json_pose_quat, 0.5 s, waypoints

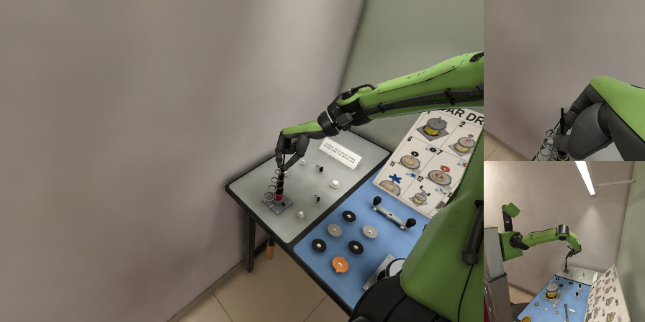R 461 -355 167, -22 49 -84, 91 42 1, 0, tips 17 39 124, 18 53 124, 7 45 62, -10 43 56. Base. Head -27 44. Camera 120 -63 609, 64 -32 -70, -46 -89 -2
{"arm": {"position": [0.461, -0.355, 0.167], "rotation": [0.236, -0.518, -0.808, -0.154], "gripper": 0.000, "thumb": [0.017, 0.039, 0.124], "index": [0.018, 0.053, 0.124], "middle": [0.007, 0.045, 0.062], "ring": [-0.010, 0.043, 0.056]}, "base": [0.000, 0.000, 0.000], "head": [-0.479, 0.766]}

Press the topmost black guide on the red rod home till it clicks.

{"arm": {"position": [0.462, -0.353, 0.159], "rotation": [0.224, -0.522, -0.809, -0.150], "thumb": [0.019, 0.071, 0.108], "index": [0.023, 0.024, 0.107], "ring": [-0.010, 0.043, 0.057]}, "base": [0.000, 0.000, 0.001]}
